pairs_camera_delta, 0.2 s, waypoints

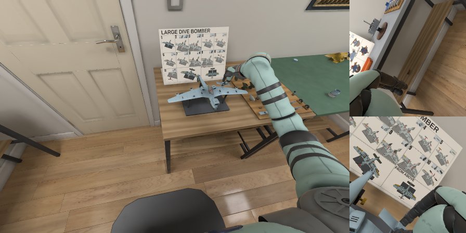R 256 -177 631, -15 49 86, 5 -86 50, 0, tips 13 30 104, 14 48 106, 5 38 53. L -572 334 273, 2 75 66, 100 -4 1, 81, tips 13 10 103, 18 -89 104, 3 -90 105. Base. Camera 1337, 3 -60 -80

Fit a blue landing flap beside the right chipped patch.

R: position x=+0 y=+3 z=+3 rotation rx=-1.2 ry=+0.8 rz=+0.0 grip=-1 thumb thumb_x=+1 thumb_y=+9 thumb_z=-3 index index_x=+2 index_y=-9 index_z=-3 middle middle_x=+0 middle_y=+0 middle_z=+0 | L: position x=+0 y=+0 z=+0 | base forward=+0 left=+0 turn_left=+0.0
